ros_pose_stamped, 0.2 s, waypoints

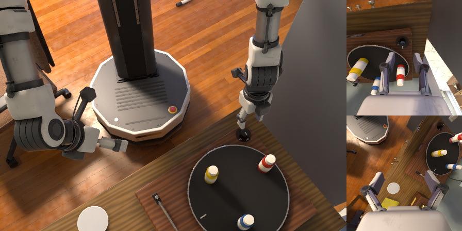R 646 -103 1115, -19 41 -89, 53 80 26, 96. L 604 300 977, 13 5 -99, -23 97 1, 46. Camera 965 -4 1867, -42 9 -90, 19 98 0
right_pose: {position: {x: 0.6455, y: -0.1030, z: 1.1146}, orientation: {x: -0.256, y: -0.938, z: -0.180, w: 0.152}}
right_gripper: {position: 0.0960}
left_pose: {position: {x: 0.6042, y: 0.2997, z: 0.9768}, orientation: {x: -0.117, y: 0.991, z: 0.015, w: 0.067}}
left_gripper: {position: 0.0464}

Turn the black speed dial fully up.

right_pose: {position: {x: 0.6459, y: -0.1108, z: 1.1145}, orientation: {x: -0.311, y: -0.905, z: -0.223, w: 0.186}}
left_pose: {position: {x: 0.6109, y: 0.2936, z: 0.9317}, orientation: {x: -0.139, y: 0.987, z: 0.011, w: 0.082}}
